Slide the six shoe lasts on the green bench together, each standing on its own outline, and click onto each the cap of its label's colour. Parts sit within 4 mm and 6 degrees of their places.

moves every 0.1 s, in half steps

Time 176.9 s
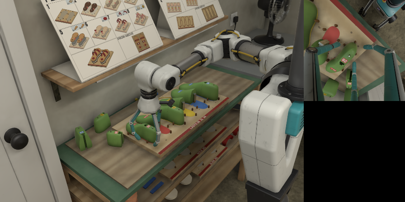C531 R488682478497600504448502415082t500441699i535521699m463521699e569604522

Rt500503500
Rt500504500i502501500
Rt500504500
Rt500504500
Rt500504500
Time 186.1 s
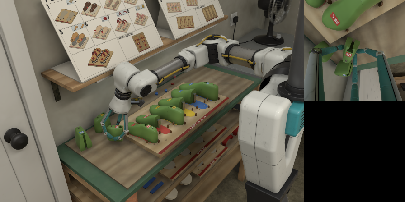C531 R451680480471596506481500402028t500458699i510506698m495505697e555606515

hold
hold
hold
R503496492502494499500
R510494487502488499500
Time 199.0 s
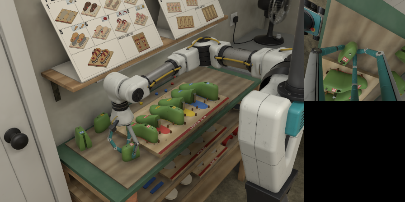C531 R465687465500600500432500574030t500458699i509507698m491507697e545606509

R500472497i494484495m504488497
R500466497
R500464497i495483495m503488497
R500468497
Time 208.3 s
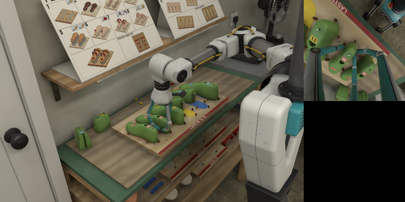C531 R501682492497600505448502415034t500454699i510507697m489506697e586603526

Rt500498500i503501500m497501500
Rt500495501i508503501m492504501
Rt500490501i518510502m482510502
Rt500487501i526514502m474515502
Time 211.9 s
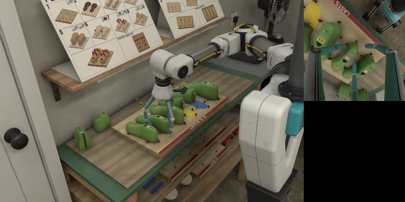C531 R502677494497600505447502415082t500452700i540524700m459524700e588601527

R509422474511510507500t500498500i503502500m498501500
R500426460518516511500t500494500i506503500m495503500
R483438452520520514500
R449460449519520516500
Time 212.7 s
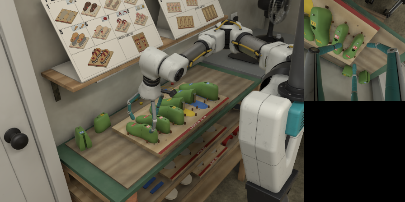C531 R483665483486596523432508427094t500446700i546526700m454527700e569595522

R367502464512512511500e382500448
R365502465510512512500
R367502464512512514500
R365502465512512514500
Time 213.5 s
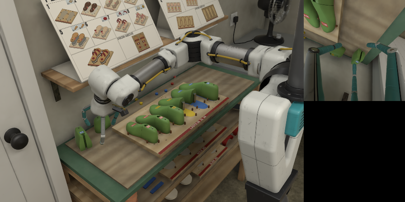C531 R442666474479591536422507437094t500446700i546527700m454527700e533597500

R376522490519518526500e427520418
R394526499519516526500
R416528506517514523500
R444524508511508517500
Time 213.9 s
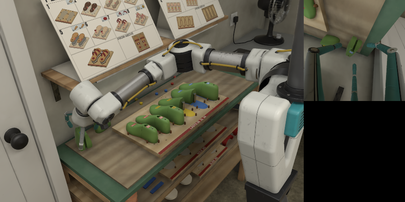C531 R424669474472584547416502446094t500446700i546526700m454527700e522600487

R468518509508504512500
R485510505
hold
hold
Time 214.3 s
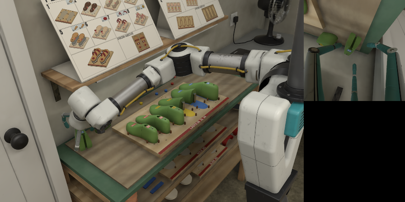C531 R419672475469581550415500447094t500446700i546526700m454527700e521602485

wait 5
R502500499
hold
hold
R500498497
hold
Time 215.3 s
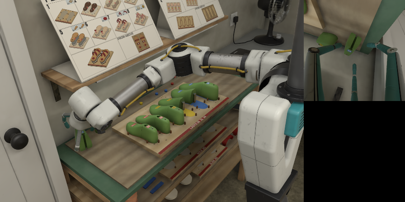C531 R419672475469581550415500447094t500446700i546526700m454527700e521602485

hold
R499502498
R497508503
R492518509
R487528516
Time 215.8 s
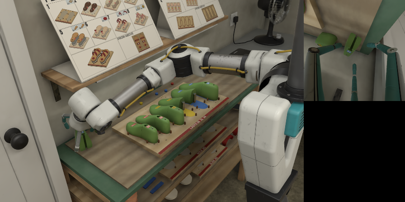C531 R419674476469581550415500447094t500446700i546526700m454527700e521603485

R484538521
R483542523
R484538521
R487530519
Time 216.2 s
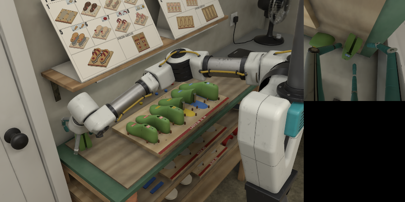C531 R416680480469581550415500447094t500446700i546526700m454527700e520607483

R492522512
R495514507
hold
hold
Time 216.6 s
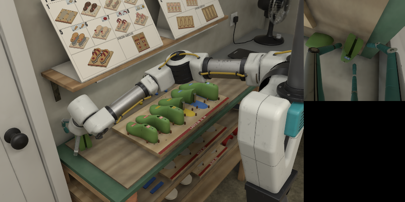C531 R415683482469581550415500447094t500446700i546526700m454527700e520608483

hold
Rt500503500i498499500m502498500
R500498497t500505500i496498500m504497500
hold
Rt500505500i496498500m504498500
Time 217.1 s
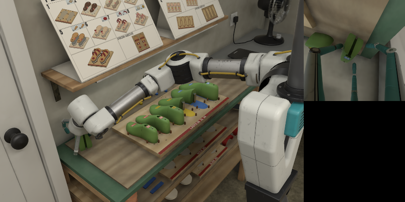C531 R415683482469581550415500447085t500451700i543525700m458524700e520609483

Rt500505500i496497500m504498500
Rt500505500i496497500m504498500
Rt500500499i496497500m504498500
Rt500498500i495498500m504497500
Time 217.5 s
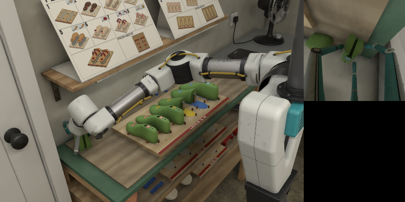C531 R415683482469581550415500447076t500454699i538521700m462522700e520609483

Rt500498500i495498500m504497500
Ri495498500m504497500
Ri496497500m505498500
Ri496497500m505498500
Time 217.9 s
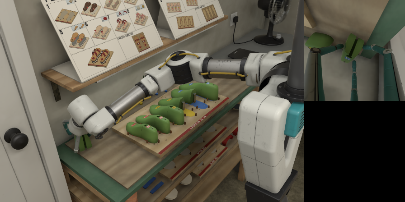C531 R415683482469581550415500447069t500452700i532519700m467519700e520609483

Ri495497500m505498500
Ri495497500m505497500
Ri495497500m505497500
Ri495497500m505497500
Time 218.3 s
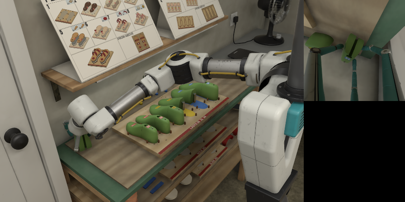C531 R415683482469581550415500447060t500452700i527515700m473516700e520609483

Ri495497500m505497500
Ri495497500m505497500
Ri495497500m505497500
Ri495497500m505497500
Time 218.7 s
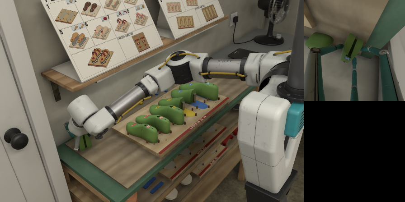C531 R415683482469581550415500447052t500452700i522513700m480512700e520609483

Ri495497500m505497500
Ri495496499m505497500
Ri494496499m505497500
Ri494496499m505497500
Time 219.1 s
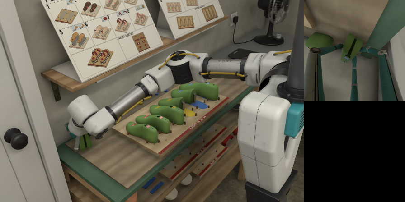C531 R415683482469581550415500447045t500452700i518511700m485509700e520609483

Rm505497500
Ri495496500m500500499
Rt500501500
Ri495496500
Rt500501500i494495499
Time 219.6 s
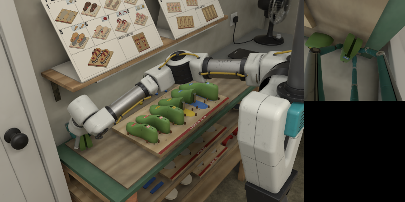C531 R415683482469581550415500447042t500451700i514510701m486509699e520609483

Rt500501500i494494499
Rt500501500i494494499m499500501
Rt500501500i494494499
Rt500500499i493494499
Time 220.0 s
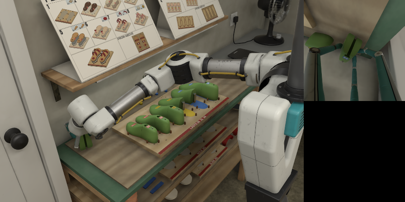C531 R415683482469581550415500447041t500449700i510508701m485509700e520609483

Ri493494499
Rt500502500i496495498m502499499
Rt500509499i490492494m510494496
Rt500516499i483488490m518490493
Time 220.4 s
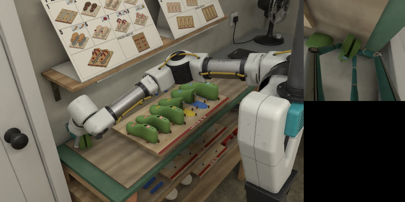C531 R415683482469581550415500447037t500448699i505506700m488507699e520609483

Rt500520498i480485489m519489492
Ri484486491
Rt500520498i483485491m514491494
hold
Ri484485491
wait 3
R500494497
R502490496
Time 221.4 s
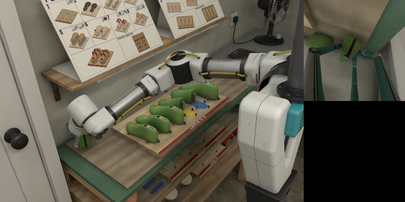C531 R415683482469581550415500447030t500450699i501505698m493505697e520608483

R505480493
R508470491e501480504
R511466488
R514464486i485484492m514490494
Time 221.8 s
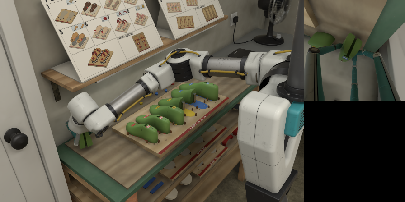C531 R415680481468581550415499447030t500450699i501506698m493505697e521606484

R512472487
R511478491
hold
R503492495
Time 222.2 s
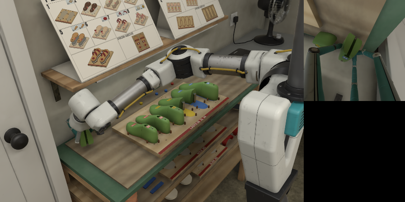C531 R417676480468581550415499447030t500450699i501505699m493504697e521604485

hold
hold
hold
R508496494500504497500
R518496490499508498500t500519498i486483491m513490494
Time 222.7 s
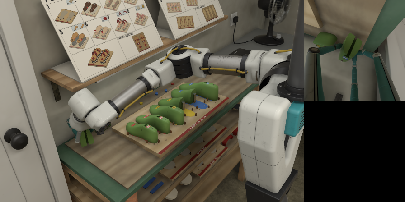C531 R418676479469581550415500448030t500450699i501505699m493504697e521604485

R537496482497520497500
R556496473497530497500
R575496465497540497500
R587496457497546497500e492510491
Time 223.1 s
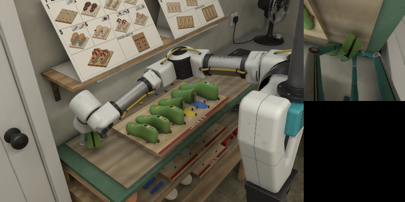C531 R428676476479582553407500463030t500450699i502505699m493504697e521605485

R593496455500552497500e497512490
R597498454502554496500e490500485
R597498454505554496500e484482482
R597498454507554496500e483462480
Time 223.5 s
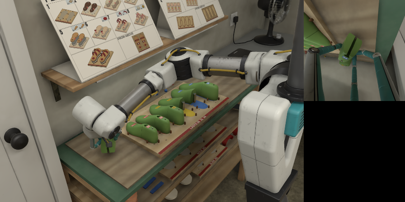C531 R444676469495582557400501491030t500449699i502505699m493504697e520605483

R594500456509552498500e482450479
R588504459512548498500e481448474
R574514466510540499500e481454474
R557522475509532498500e484464475
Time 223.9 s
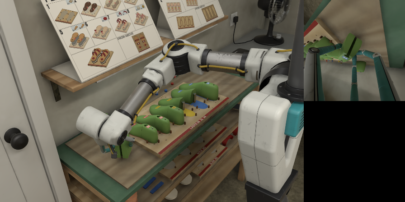C531 R459678464510579560401501516030t500450699i502505699m493504697e518598480

R537528484i486482491m513490494e486476478
R519526492e490486482
R509522495502504499500e494492487
R503514497500502500500t500515499i489488494m509492496e496498493
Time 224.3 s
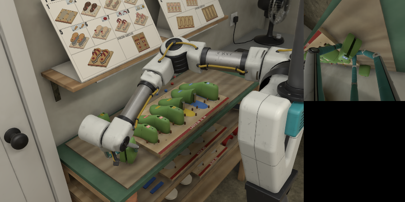C531 R462682462514578561402501522030t500449699i502505699m493504697e516594477

Rt500505500i496495498m503497499e497502497
Rt500499500i501500500m499500500
R500498497t500499500i501501500m499501500
Rt500499500i502501500m499501500
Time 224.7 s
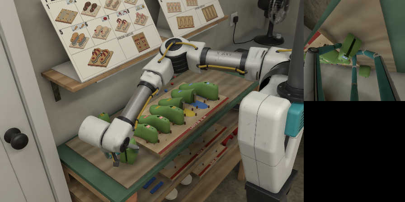C531 R462683462515578561403501522034t500447699i503507699m491505698e516594477

Rt500498500i502501500m498501500
Rt500495500i507503500m493504500
Rt500489500i518507500m482510501
Rt500486500i526512500m474515501
Rt500485500i530515500m470517501
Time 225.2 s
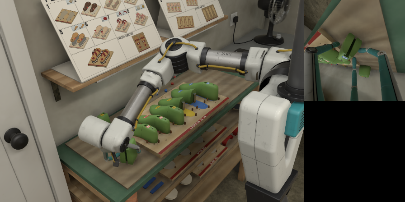C531 R462683462515578561403501522056t500439699i515511699m479512699e516594477

Rt500492500i526513500
Rt500498500
Rt500502500i508504500
Rt500504500
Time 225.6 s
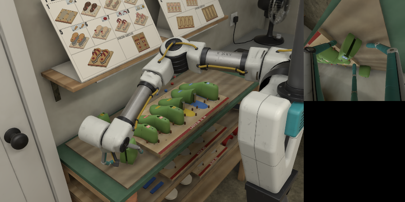C531 R462683462515578561403501522104t500428699i545526699m455526699e516594477

Rt500504500
Rt500505500
Rt500504500
Rt500504500
Rt500504500
